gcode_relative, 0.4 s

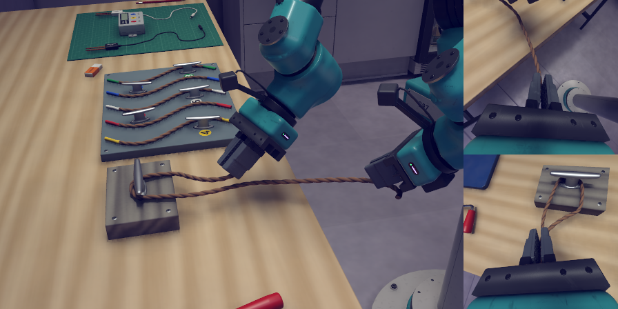R 761 39 926, 76 6 -64, 8 -100 0, 6. L 583 176 937, 29 -67 -68, -92 -40 0, 6. Camera 1045 661 1383, -35 -77 -54, -90 43 -3

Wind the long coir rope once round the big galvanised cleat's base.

T1 G91 G1 X36.0 Y27.3 Z-1.2 A0.3 B0.0 C-3.4 S0.0
T2 G91 G1 X-47.8 Y-71.9 Z-32.4 A0.1 B0.1 C-2.8 S0.0
